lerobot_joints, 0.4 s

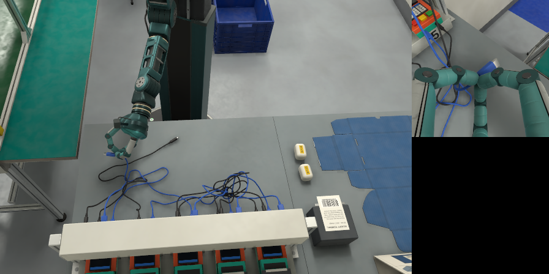R joints -12 -15 92 123 1 12, 474 12 128, 71 -32 -63, -64 -67 -37, 2, tips 0 -12 137, 4 2 134, -10 6 137. Torso joints 826. Base. Camera 868 428 1086, -50 -15 -85, -35 94 4
{"j1.pos": -11.8, "j2.pos": -15.4, "j3.pos": 91.8, "j4.pos": 123.5, "j5.pos": 0.8, "j6.pos": 12.1, "grip.pos": 1, "thumb_x.pos": 0.0, "thumb_y.pos": -11.8, "thumb_z.pos": 136.7, "index_x.pos": 4.1, "index_y.pos": 2.4, "index_z.pos": 133.5, "middle_x.pos": -9.6, "middle_y.pos": 5.5, "middle_z.pos": 137.3, "t1.pos": 826.3, "forward.pos": 0.0, "left.pos": 0.0, "turn_left.pos": 0.0}

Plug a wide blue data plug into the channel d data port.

{"j1.pos": -7.5, "j2.pos": -15.2, "j3.pos": 90.9, "j4.pos": 99.9, "j5.pos": -17.0, "j6.pos": 24.0, "grip.pos": 0, "thumb_x.pos": 0.0, "thumb_y.pos": -3.2, "thumb_z.pos": 130.6, "index_x.pos": -0.8, "index_y.pos": -0.4, "index_z.pos": 129.1, "middle_x.pos": 2.5, "middle_y.pos": -1.5, "middle_z.pos": 127.9, "t1.pos": 826.3, "forward.pos": 0.0, "left.pos": 0.0, "turn_left.pos": 0.0}
